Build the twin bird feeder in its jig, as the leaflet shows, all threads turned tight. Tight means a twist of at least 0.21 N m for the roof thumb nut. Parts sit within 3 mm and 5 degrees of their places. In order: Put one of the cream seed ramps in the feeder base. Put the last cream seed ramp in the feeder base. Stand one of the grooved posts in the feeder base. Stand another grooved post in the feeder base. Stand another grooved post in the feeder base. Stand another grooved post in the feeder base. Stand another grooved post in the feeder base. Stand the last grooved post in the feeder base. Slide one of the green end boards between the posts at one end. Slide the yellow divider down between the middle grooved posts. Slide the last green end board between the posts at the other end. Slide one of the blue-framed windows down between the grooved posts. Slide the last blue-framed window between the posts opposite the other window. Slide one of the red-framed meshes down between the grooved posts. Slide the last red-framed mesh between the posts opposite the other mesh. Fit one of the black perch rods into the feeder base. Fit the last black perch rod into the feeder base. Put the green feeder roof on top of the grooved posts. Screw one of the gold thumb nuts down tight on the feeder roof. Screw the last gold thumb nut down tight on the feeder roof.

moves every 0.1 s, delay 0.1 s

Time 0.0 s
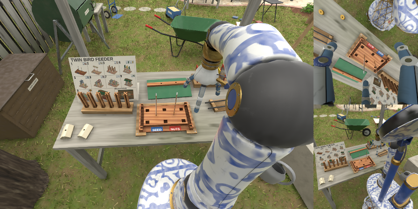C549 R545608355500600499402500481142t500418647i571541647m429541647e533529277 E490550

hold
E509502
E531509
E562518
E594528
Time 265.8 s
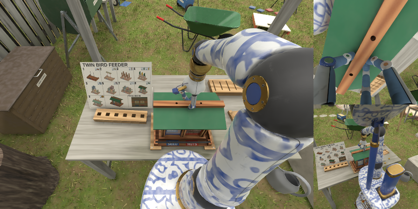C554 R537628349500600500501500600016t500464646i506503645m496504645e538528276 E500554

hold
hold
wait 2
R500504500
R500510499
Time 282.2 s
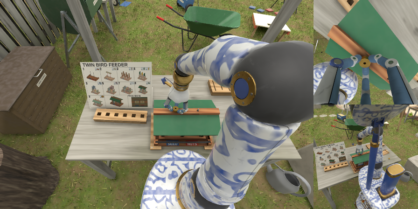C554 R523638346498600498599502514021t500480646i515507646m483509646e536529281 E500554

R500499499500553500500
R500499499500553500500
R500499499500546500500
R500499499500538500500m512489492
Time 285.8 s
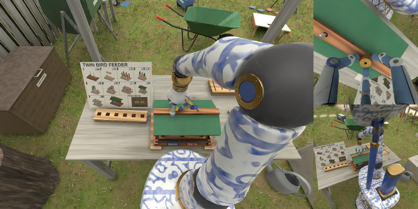C554 R522637345500600500402500479037t500473647i523513646m477514647e537529280 E500554

R500500500500446500500
R500500500500447500500
R500500500500448499500
R500500500501454499500
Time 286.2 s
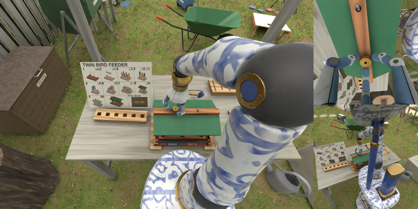C554 R522637345500600500449500414037t500473647i523513646m477514647e537529280 E500554

R500500500500462500500
R500500500500474500500
R500500500500485500500
R500499500500493500500
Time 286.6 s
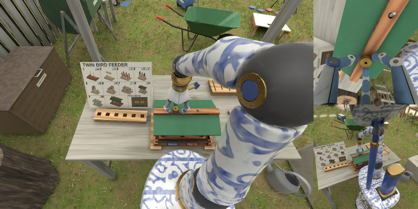C554 R522638345500600500497500400037t500473647i523513646m477514647e538529280 E500554

hold
R501500500
hold
hold
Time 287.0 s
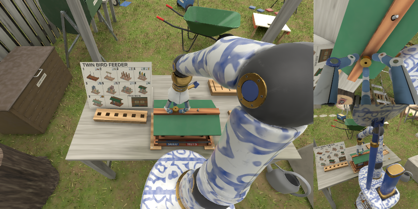C554 R522637345500600500500500400037t500473647i523513646m477514647e538529280 E500554

hold
Rt500505500i497498501m504497500
R500500500500501500500
R500500500500504500500t500505500i496498500m504497500
R500500500500508500500t500505500i495497500m505497500
R500500500500519500500t500505500i495497500m505497500
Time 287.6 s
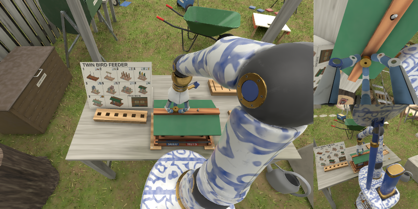C554 R522637345500600500497500400029t500478647i520511647m481511647e538529280 E500554

R500500500500532500500t500505500i495497500m505497500
R500500500500544500500t500503499i495498498m504497498
R500500500500552501500t500508496i489495494m510493494
R500500500500555501500t500512493i483492490m515489490
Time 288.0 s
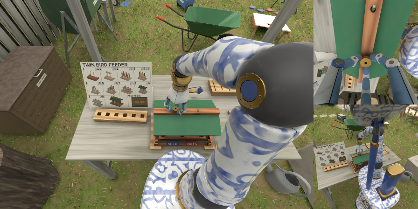C554 R522637345500600500453500412023t500481647i518510648m484511648e537529280 E500554

R500500500500556500500t500513493i483491490m516489490
R500499500500557500500m515489491
R500499500500557500500i485492491
R500499500500556500500
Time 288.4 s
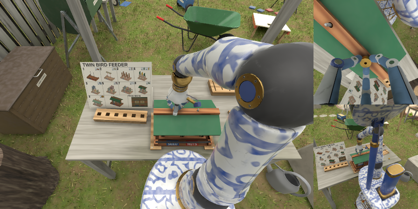C554 R522638345500600500402500478021t500481646i516509646m485510646e537529279 E500554

R500499500500556501500m514488491
R500499500500556501500
R500499500500556500500
R500499500500557500500
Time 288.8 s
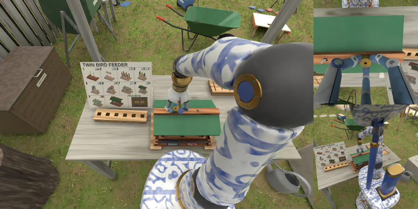C554 R522638345500600500420500560021t500481646i516509646m485510646e536529279 E500554

R500499500500557501500
R500499500500556501500
R500499499500556501500
R500499499500556501500
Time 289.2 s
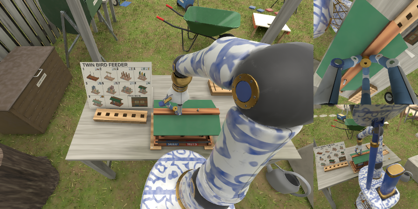C554 R522638345500600500494500600021t500481646i516509646m484510646e536529280 E500554

R500499500500556500500
R500499500500556500500
R500499499500557501500
R500499499500557501500
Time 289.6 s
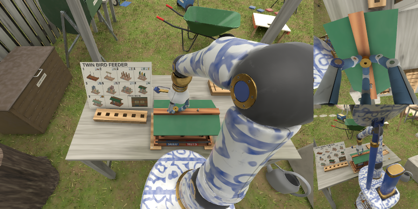C554 R522638345500600500572500570021t500481646i516509646m484510646e535529280 E500554

R500499500500556500500
R499499500500556500500
R500499500500556500500i485491492m514487491
R500499500500556500500
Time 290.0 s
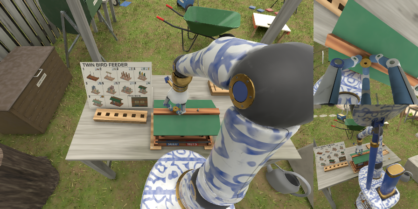C554 R522638345500600500600500490021t500482646i516509646m485510646e535529280 E500554

R499499500500555500500
R499499500501548500500
R500499500501539500500
R500499500500527500500
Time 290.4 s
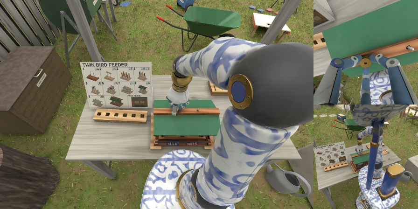C554 R522638345500600500561500421021t500481646i516509646m484510646e534529279 E500554

R500499500500515500500
R500499500500507500500
hold
hold
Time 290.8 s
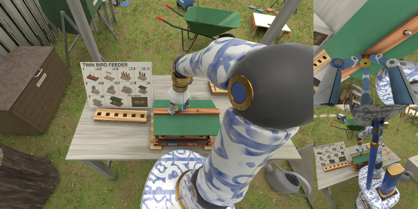C554 R522638345500600500537500407021t500481646i516509646m484509646e534529279 E500554

hold
hold
R500498501
Ri486491492m513486491
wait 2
Rt500506497i493495496m507493496
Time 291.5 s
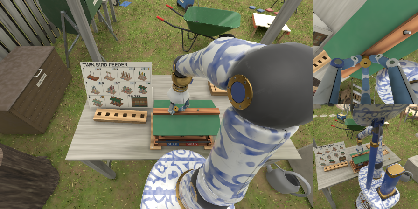C554 R522638345500600500537500407021t500481646i516509646m484509646e534529279 E500554

R500498500500498500500t500501500i500500501m501500500
R500498500500491500500t500499500i501500500m499501500
R500498501500483500500t500499500i501501500m499501500
R500499500500470500500t500498499i502501499m499501499
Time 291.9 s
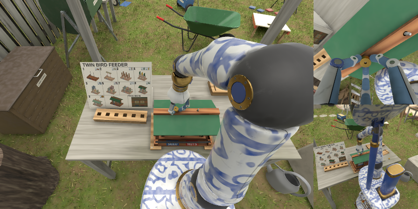C554 R522638345500600500543500410024t500480647i518510647m483510647e535529279 E500554

R500500500500458500500t500497499i502501499m498501499
R500500500500450500500t500495500i504502500m495503500
R500500500500447500500i504502500
R500500499500446500500
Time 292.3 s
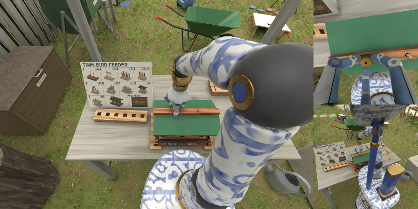C554 R522637345500600500586500449030t500477646i520512646m480511646e535529279 E500554

R500500499500446500500
R500500500500446500500
R500500500500445500500
R500500500500445500500
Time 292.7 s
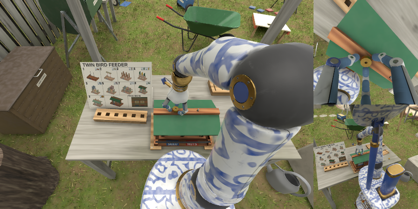C554 R522637345500600500596500530036t500474646i523513646m477513647e535529279 E500554

R500499500500446500500
R501499500500446500500
R500500500500445500500
R500500500500446500500
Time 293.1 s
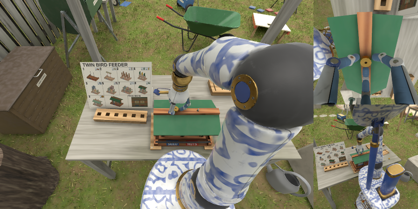C554 R522637345500600500542500591036t500474646i523513646m477513647e536529279 E500554

R500500501500446500500
R500500500501445500500
R500500500501446499500
R500499500500446499500
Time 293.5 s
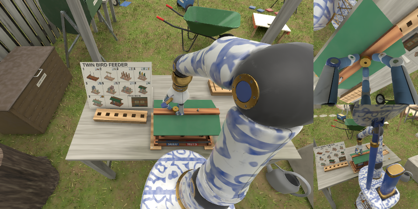C554 R522637345500600500460500592036t500474646i523513646m477513647e536529279 E500554

R500500500500446500500
R500500500500446500500
R500499500500445499500
R500500500500445499500e505500502
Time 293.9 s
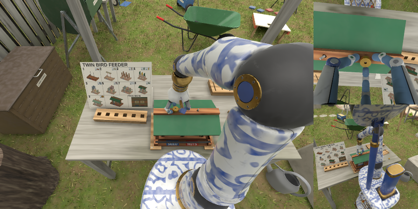C554 R522637345500600500405500532036t500474646i523513646m477513647e536529279 E500554

R500500500500446500500
R501500500500446500500
R500500500500445500500
R500500500500446500500
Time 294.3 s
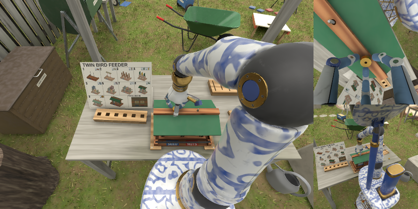C554 R522638345500600500413500451036t500474646i523513646m477513647e538529280 E500554

R500500500500447500500
R500500500501453499500
R500499500501462500500
R500499499500474500500
